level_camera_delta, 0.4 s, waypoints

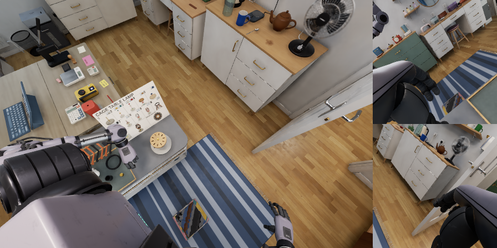R 428 850 -155, 6 97 23, 39 -23 89, 96, tips 15 -12 123, 26 106 124, 5 106 125, -16 106 122, -40 102 103. L -330 858 114, 3 98 -19, -46 18 87, 45, tips 15 -15 124, 23 -75 125, 5 -73 125, -11 -40 66, -27 -38 60. Base. Head 44 67. Camera 1008, 0 92 39, 100 0 0

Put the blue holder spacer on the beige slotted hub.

R500500500500500500500t500500500i500500500m500500500r500500500l500500500 L428520434493497502492t500496500i500503500m500502500r500500500l500500499 B500500500
